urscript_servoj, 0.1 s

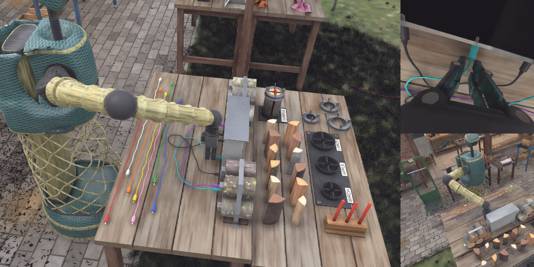R joints 121 40 37 95 -67 -57 45, 798 -312 56, 2 0 -100, -12 -99 0, 18. Torso joints 634. Base. Camera 710 -1628 1405, 2 74 -68, 100 2 5
servoj([2.1041, 0.6942, 0.6453, 1.6585, -1.1714, -1.0033, 0.7813])
rq_move(214)
set_torso([0.634])
set_base([0.000, 0.000, 0.0000])

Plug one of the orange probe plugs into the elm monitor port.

servoj([2.1097, 0.6956, 0.6431, 1.6655, -1.1728, -1.0032, 0.7852])
set_base([0.000, 0.000, 0.0004])
